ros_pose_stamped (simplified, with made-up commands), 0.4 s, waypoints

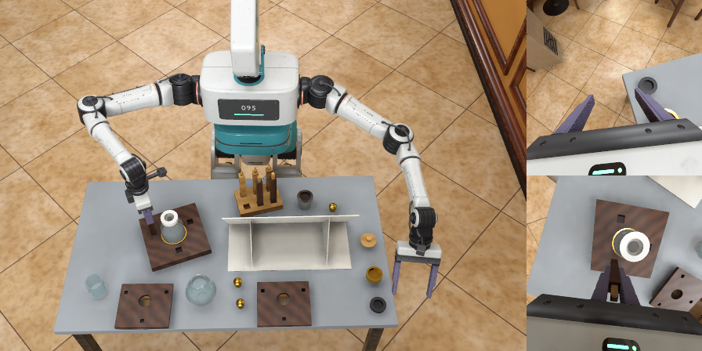R 437 -329 128, 0 1 -100, 92 39 0, 19. L 650 534 71, 50 -4 -86, -7 -100 0, 96. Base. Camera 1439 137 1655, -62 -5 -79, -5 100 -2
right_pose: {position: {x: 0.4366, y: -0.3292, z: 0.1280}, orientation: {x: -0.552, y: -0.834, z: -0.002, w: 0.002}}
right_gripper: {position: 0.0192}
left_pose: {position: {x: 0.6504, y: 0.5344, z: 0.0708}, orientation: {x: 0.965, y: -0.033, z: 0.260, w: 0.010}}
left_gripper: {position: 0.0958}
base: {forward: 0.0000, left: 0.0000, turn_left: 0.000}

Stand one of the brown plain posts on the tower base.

right_pose: {position: {x: 0.4362, y: -0.3287, z: 0.1183}, orientation: {x: -0.551, y: -0.834, z: -0.003, w: 0.002}}
right_gripper: {position: 0.0000}
